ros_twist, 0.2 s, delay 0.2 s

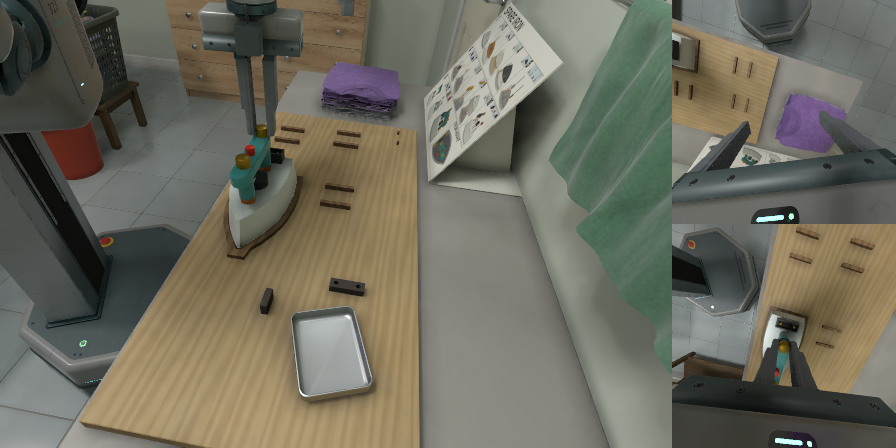R 445 -336 155, 0 0 -100, 95 -30 0, 20. L 660 -14 263, 0 0 -100, 0 100 0, 128. Base. Camera 393 -882 448, 24 69 -68, 96 -28 6

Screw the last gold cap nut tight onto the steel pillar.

right_twist: {linear: {x: -0.004, y: -0.003, z: 0.000}, angular: {x: 0.01, y: -0.02, z: 0.00}}
right_gripper: {position: 0.035}
left_twist: {linear: {x: 0.000, y: 0.000, z: 0.000}, angular: {x: 0.00, y: 0.00, z: 0.00}}
left_gripper: {position: 0.128}
cmd_vel: {linear: {x: 0.000, y: 0.000}, angular: {z: 0.00}}
